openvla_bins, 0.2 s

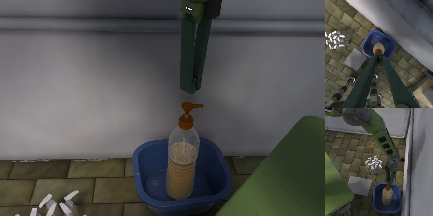R 72 -64 816, -3 79 61, 66 -44 61, 0. Camera 892, 3 -79 -62

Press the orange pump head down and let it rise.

128 130 130 128 128 128 0
